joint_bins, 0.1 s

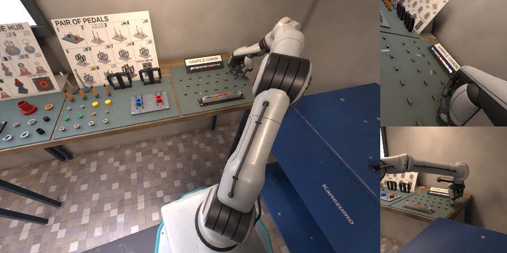R joints 46 37 64 15 83 -102, 634 -398 -3, 1 6 -100, 92 38 3, 0, tips 25 55 154, 27 77 156, 9 63 92, -14 59 82, -31 59 74. Torso joints 251. Base. Camera 12 108 510, 59 -21 -78, -36 -93 -1

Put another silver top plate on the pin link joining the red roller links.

128 128 127 127 129 128 0 128 128 128 128 128 128 128 128 128 128 128 128 128 128 128 128 128 128 128
